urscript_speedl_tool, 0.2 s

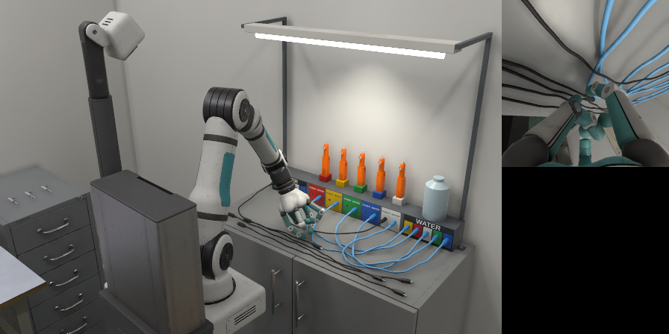R 157 842 1419, 40 88 -27, 51 -46 -73, 39, tips 0 28 100, 14 -4 146, 16 22 108, -16 22 108, -14 -4 147. Base. Camera 875, -1 39 92, 100 3 0

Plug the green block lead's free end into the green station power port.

speedl(in_tool([-0.005, -0.030, 0.037, -0.02, 0.05, 0.05]), a=5)
rq_move(192)
set_thumb([0.000, 0.000, 0.000])
set_index([0.000, 0.000, 0.000])
set_middle([0.000, 0.000, 0.000])
set_ring([0.000, 0.000, 0.000])
set_little([0.000, 0.000, 0.000])
set_base([0.000, 0.000, 0.00])
